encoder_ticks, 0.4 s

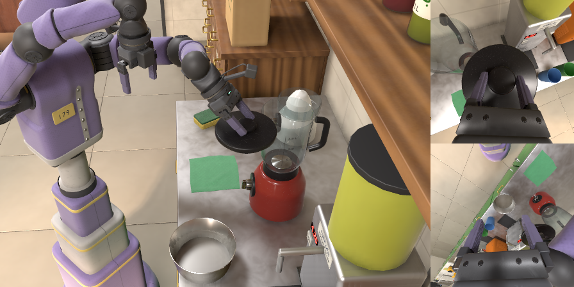R joints 148 -13 -127 45 -20 104 -133, 324 59 1360, 0 0 -100, 0 100 0, 68. L joints 99 33 -73 77 53 -89 -123, 527 192 1264, 65 23 -72, 34 -94 0, 50. Torso joints 498. Camera 1006 -475 1921, -49 57 -66, 76 65 0
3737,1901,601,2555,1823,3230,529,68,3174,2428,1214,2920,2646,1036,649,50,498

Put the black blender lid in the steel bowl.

3736,1899,601,2553,1824,3231,530,68,3059,2414,1186,3036,2599,1128,703,40,498
